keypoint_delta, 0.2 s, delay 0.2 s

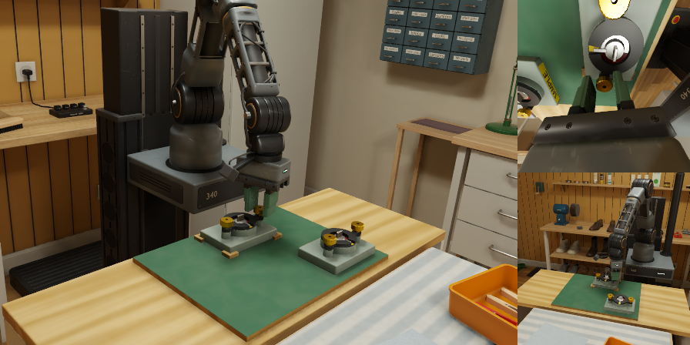R 30 410 955, 0 100 0, -87 0 50, 31. Base. Camera 482, 2 33 94, 100 -6 0

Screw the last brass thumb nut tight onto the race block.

R500500500494499535505499466 B500500500
